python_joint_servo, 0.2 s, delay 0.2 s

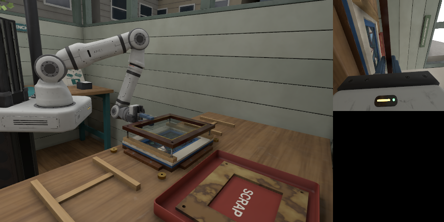R joints -16 63 137 -117 101 107, 491 -78 84, 71 -71 3, -1 3 100, 17. Torso joints 521. Base. Camera 466 -892 351, 11 96 -26, 99 -10 5
arm.servo_j([-0.284, 1.099, 2.386, -2.040, 1.761, 1.861])
arm.gripper.move(0.017)
torso.move(0.521)
base.move(0.000, 0.000, 0.000)

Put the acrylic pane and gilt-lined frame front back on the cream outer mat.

arm.servo_j([-0.284, 1.142, 2.362, -2.031, 1.788, 1.878])
arm.gripper.move(0.000)
base.move(0.000, 0.000, 0.001)
